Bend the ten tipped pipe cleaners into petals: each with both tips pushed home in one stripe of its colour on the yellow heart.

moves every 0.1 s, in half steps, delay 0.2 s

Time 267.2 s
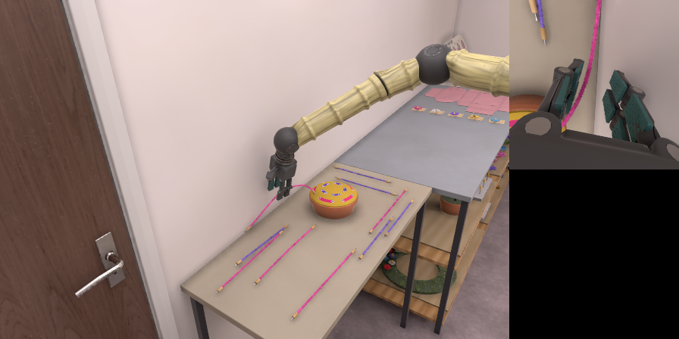C528 R507681548486594530446467578040e624577535

hold
hold
hold
hold
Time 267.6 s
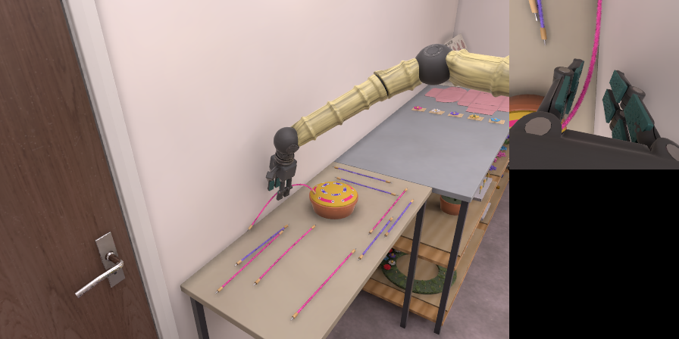C528 R507681548486594530446467578040e624577535

hold
hold
R499514501499496501487
R496526501500492503482
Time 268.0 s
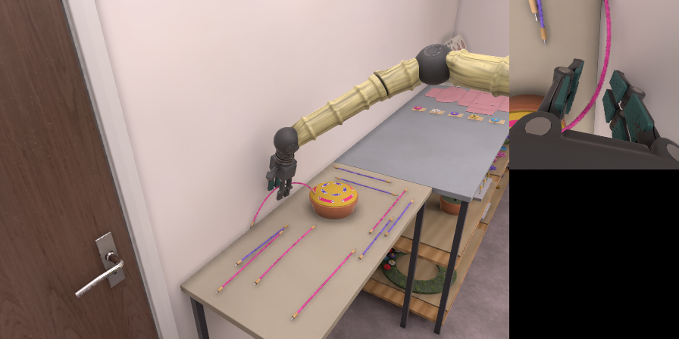C528 R507681548486594530446467578040e624577535

R497528494503486503500
R496520484506478503500
R493518470504474496497
R485518461500476486500
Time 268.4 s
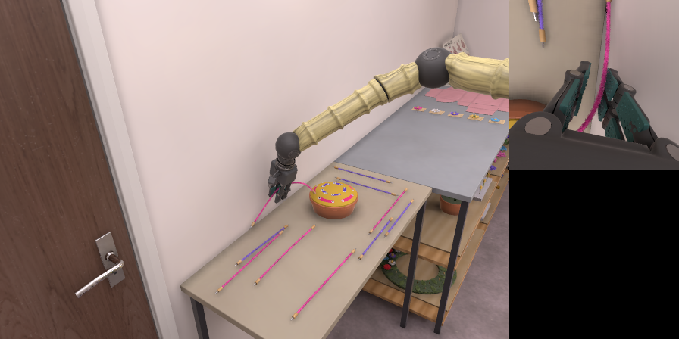C528 R506687547481593530437465569019e625580535

R480522455496482482500
R475526456493490482500
R475528459493494485500
R474532461496494487500
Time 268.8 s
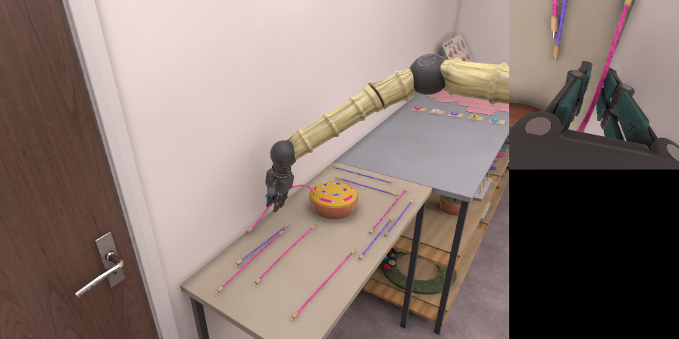C528 R502692538489596525426475562019e617585529

R468534464498494490500
R467536465500494492500
R474528472503496491500
R481518479503496494500
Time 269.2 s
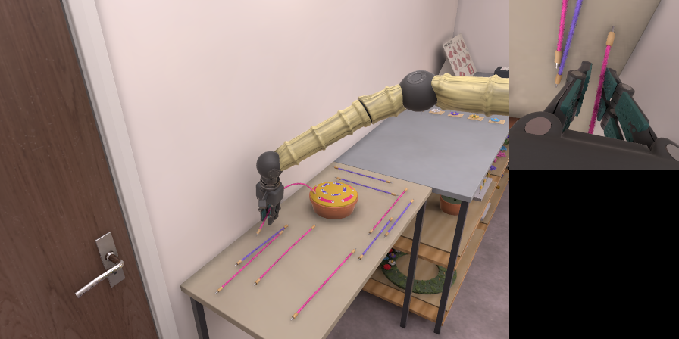C528 R496700530496598522421483559019e607594518

R490508490
hold
hold
hold
